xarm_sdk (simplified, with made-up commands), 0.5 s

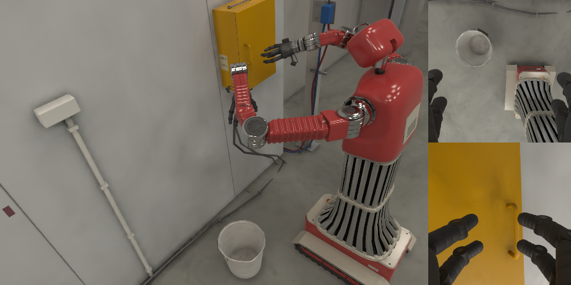R 599 21 1183, 89 33 -32, -34 94 1, 45, tips 18 -32 147, 18 29 147, -18 29 147, -18 -29 147. L 524 314 1005, 0 0 -100, 0 -100 0, 126, tips 18 74 147, 18 -74 147, -18 -74 147, -18 74 147. Camera -312 1195 1805, 62 -50 -61, -70 -70 -14
right.set_servo_cartesian([599.4, 21.3, 1182.8, 177.4, 71.3, -162.6])
right.set_gripper_position(302)
right.move_thumb(18.4, -32.0, 146.6)
right.move_index(18.4, 28.9, 146.6)
right.move_middle(-18.4, 28.9, 146.6)
right.move_ring(-18.4, -28.9, 146.6)
left.set_servo_cartesian([523.5, 313.8, 1004.8, 180.0, 0.2, 0.0])
left.set_gripper_position(850)
left.move_thumb(18.4, 74.0, 146.6)
left.move_index(18.4, -74.1, 146.5)
left.move_middle(-18.4, -74.1, 146.5)
left.move_ring(-18.4, 74.1, 146.5)

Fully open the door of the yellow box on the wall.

right.set_servo_cartesian([596.3, 55.8, 1206.6, 179.4, 79.8, -162.7])
right.set_gripper_position(305)
right.move_thumb(18.4, -30.4, 146.7)
right.move_index(18.4, 30.7, 146.9)
right.move_middle(-18.4, 30.7, 146.9)
right.move_ring(-18.4, -30.7, 146.9)
left.set_servo_cartesian([523.7, 313.9, 1004.1, 180.0, 0.2, 0.0])
